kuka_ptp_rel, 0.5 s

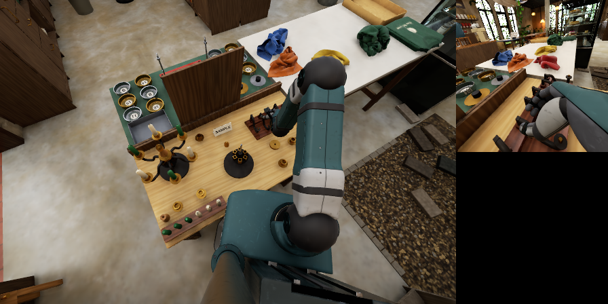R joints -5 58 113 -43 66, 635 87 92, 42 59 -69, 74 -67 -12, 24, tips 15 27 124, 23 66 125, 7 66 125. Torso joints 736. Base. Camera 1 184 886, 43 8 -90, 17 -98 0

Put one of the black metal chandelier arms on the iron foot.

PTP_REL {A1 -0.01, A2 1.68, A3 -1.05, A4 -0.66, A5 0.80}
GRIP(24.2)
